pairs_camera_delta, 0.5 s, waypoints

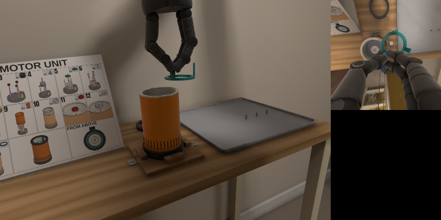R 18 -114 525, 11 91 39, 95 -21 21, 0, tips 0 -7 176, 15 9 178, -15 5 177. Base. Camera 307, -7 -94 -32

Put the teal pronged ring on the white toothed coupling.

position x=-56 y=+18 z=-46 rotation rx=+3.0 ry=+0.2 rz=-1.1 thumb thumb_x=+0 thumb_y=+6 thumb_z=-3 index index_x=+0 index_y=-7 index_z=-3 middle middle_x=+0 middle_y=-3 middle_z=-1 | base forward=+0 left=+0 turn_left=+0.0
